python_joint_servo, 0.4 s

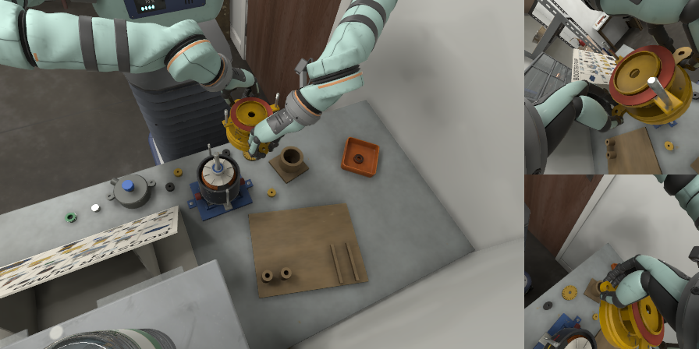R joints 112 44 -90 106 129 -47 -6, 411 62 258, 1 0 -100, -6 100 0, 12, tips 11 27 104, 19 52 105, 5 52 105. L joints 101 54 -85 85 146 -65 -27, 539 68 260, -1 0 -100, -6 100 0, 10, tips 12 -28 104, 21 -53 106, 4 -48 104. Torso joints 228. Base. Camera 803 -100 760, -38 25 -89, 40 91 8
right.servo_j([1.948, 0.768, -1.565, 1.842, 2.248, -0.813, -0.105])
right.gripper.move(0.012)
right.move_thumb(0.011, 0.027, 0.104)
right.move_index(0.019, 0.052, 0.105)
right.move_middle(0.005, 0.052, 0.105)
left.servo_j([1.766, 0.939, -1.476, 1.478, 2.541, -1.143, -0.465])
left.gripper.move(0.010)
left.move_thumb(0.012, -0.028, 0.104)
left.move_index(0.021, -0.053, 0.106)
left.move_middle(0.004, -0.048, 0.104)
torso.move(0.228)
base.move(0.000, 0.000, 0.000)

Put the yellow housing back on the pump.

right.servo_j([1.896, 0.992, -1.531, 1.923, 2.342, -0.910, -0.199])
right.gripper.move(0.000)
right.move_thumb(0.017, 0.052, 0.093)
right.move_index(0.018, 0.039, 0.100)
right.move_middle(0.004, 0.038, 0.099)
left.servo_j([1.808, 0.705, -1.428, 1.271, 2.527, -1.200, -0.403])
left.gripper.move(0.000)
left.move_thumb(0.015, -0.046, 0.097)
left.move_index(0.018, -0.039, 0.101)
left.move_middle(0.004, -0.043, 0.102)
